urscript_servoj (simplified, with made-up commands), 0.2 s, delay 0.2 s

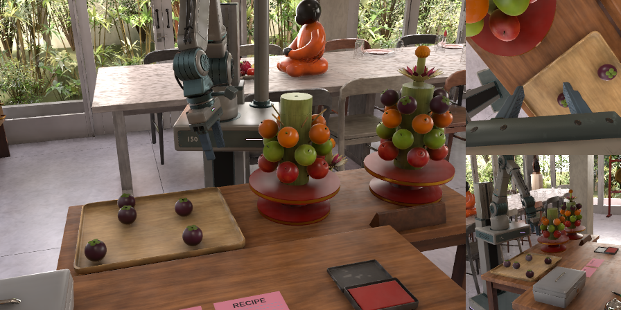R joints 1 19 0 126 20 39 -92, 441 42 187, -4 22 -98, 97 -24 -9, 64. Torso joints 513. Base. Camera 1507 182 590, -93 -8 -37, -8 100 -2
servoj([0.0233, 0.3310, 0.0060, 2.2044, 0.3504, 0.6793, -1.6128])
rq_move(107)
set_torso([0.513])
set_base([0.000, 0.000, 0.0000])

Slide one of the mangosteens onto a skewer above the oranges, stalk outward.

servoj([-0.2146, 0.4736, -0.2367, 2.1324, 0.0842, 0.6496, -1.2639])
set_base([0.000, 0.000, 0.0006])
